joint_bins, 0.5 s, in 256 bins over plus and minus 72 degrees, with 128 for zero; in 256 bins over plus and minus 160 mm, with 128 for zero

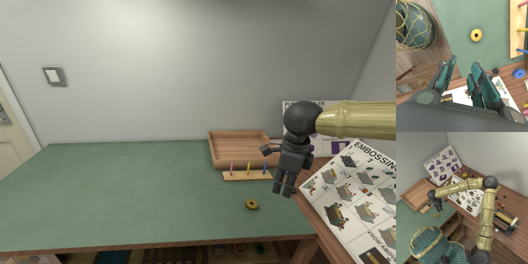R joints 125 25 70 114 115 75 -11, 598 42 200, 6 -2 -100, 100 3 6, 35. Torso joints 594. Base. Camera 123 51 598, 74 48 -47, 55 -84 0

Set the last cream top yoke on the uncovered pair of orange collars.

128 128 128 128 128 128 129 80 128 202 121 108
